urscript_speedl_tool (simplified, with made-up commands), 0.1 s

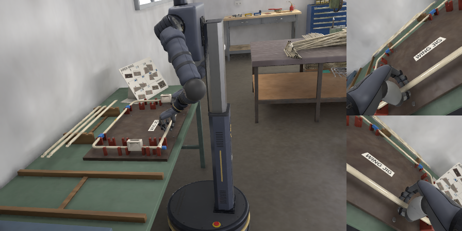R -47 697 1839, -8 100 1, -98 -9 20, 14, tips 15 29 125, 24 59 126, 6 59 125, -10 42 56, -22 42 51. L -107 698 1545, -9 100 2, 97 9 -21, 15, tips 15 -31 124, 24 -60 125, 6 -60 125, -10 -43 56, -22 -42 51. Base. Camera 1562, -4 37 93, 99 11 0

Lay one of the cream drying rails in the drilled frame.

right: speedl(in_tool([0.000, 0.000, 0.000, 0.00, 0.00, 0.00]), a=5)
right: rq_move(170)
right: set_thumb([-0.001, -0.077, 0.000])
right: set_index([-0.002, 0.117, -0.011])
right: set_middle([0.000, 0.088, -0.001])
right: set_ring([0.002, 0.004, 0.032])
right: set_little([0.006, -0.020, 0.021])
left: speedl(in_tool([0.000, 0.000, 0.000, 0.00, 0.00, 0.00]), a=5)
left: rq_move(172)
left: set_thumb([-0.001, 0.077, 0.000])
left: set_index([-0.001, -0.088, 0.000])
left: set_middle([0.000, -0.088, 0.000])
left: set_ring([0.001, 0.023, 0.041])
left: set_little([-0.008, 0.002, 0.033])
set_base([0.000, 0.000, 0.00])
